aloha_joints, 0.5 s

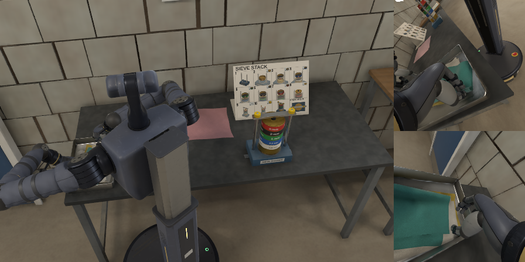R joints 68 28 -93 112 30 -73 78, 493 -14 59, 2 1 -100, 97 26 2, 39, tips 15 20 124, 23 74 126, 6 74 125, -10 40 66, -22 39 60. L joints 64 56 -86 103 111 -70 -88, 390 194 41, -1 -2 -100, 56 83 -2, 0, tips 15 -28 123, 20 -44 123, 5 -42 123, -10 -43 56, -22 -42 51. Torso joints 663. Base. Camera -784 448 1324, 55 -47 -69, -67 -74 -3
[1.109, 0.976, -1.500, 1.792, 1.938, -1.224, -1.533, 0.00, 0.015, -0.028, 0.123, 0.020, -0.044, 0.123, 0.005, -0.042, 0.123, -0.010, -0.043, 0.056, -0.022, -0.042, 0.051, 1.185, 0.491, -1.630, 1.947, 0.515, -1.280, 1.357, 0.41, 0.015, 0.020, 0.124, 0.023, 0.074, 0.126, 0.006, 0.074, 0.125, -0.010, 0.040, 0.066, -0.022, 0.039, 0.060, 0.663, 0.000, 0.000, 0.000]

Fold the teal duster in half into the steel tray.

[1.109, 0.976, -1.500, 1.792, 1.938, -1.224, -1.533, 0.00, 0.017, -0.047, 0.117, 0.019, -0.036, 0.119, 0.004, -0.036, 0.119, -0.011, -0.043, 0.056, -0.022, -0.042, 0.051, 1.159, 0.486, -1.637, 1.945, 0.484, -1.309, 1.396, 0.37, 0.015, 0.021, 0.125, 0.023, 0.071, 0.126, 0.006, 0.072, 0.125, -0.010, 0.040, 0.066, -0.021, 0.039, 0.060, 0.663, 0.000, 0.000, 0.000]
